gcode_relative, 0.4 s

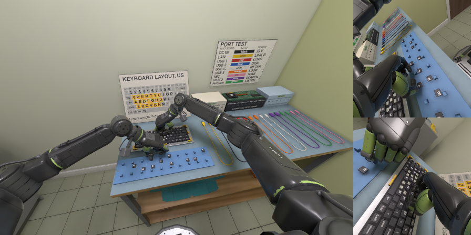R 566 -40 18, 0 0 -100, 1 100 0, 4, tips 18 33 106, 18 59 108, 6 44 64, -10 42 56, -22 41 51. L 427 11 25, -2 0 -100, 1 100 0, 11, tips 18 -29 106, 17 -66 108, 7 -43 74, -10 -40 66, -22 -39 59. Base. Camera 108 -17 515, 75 -16 -64, -20 -98 0

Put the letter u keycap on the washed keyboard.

T1 G91 G1 X3.1 Y-0.8 Z-1.5 A0.0 B0.0 C0.0 S0.0
T2 G91 G1 X-1.0 Y-51.5 Z-5.1 A0.0 B0.0 C0.0 S10.5
